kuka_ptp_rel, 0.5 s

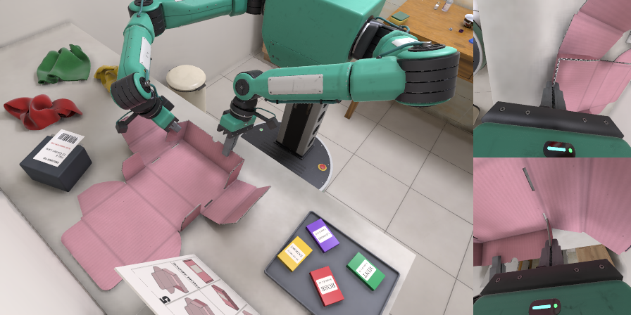R joints 88 25 -86 72 -67 106 -122, 615 -122 69, -47 12 -88, -14 -99 -6, 2. L joints 117 21 -120 111 -97 62 0, 575 49 60, 38 0 -92, 92 -2 38, 3. Torso joints 530. Base. Camera 1008 375 737, -51 -34 -79, -63 78 6

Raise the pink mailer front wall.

R: PTP_REL {A1 0.24, A2 -0.27, A3 0.35, A4 -1.23, A5 0.93, A6 1.04, A7 0.07}
R: GRIP(0.3)
L: PTP_REL {A1 0.06, A2 0.03, A3 0.00, A4 0.14, A5 -0.06, A6 0.02, A7 0.13}
L: GRIP(0.3)
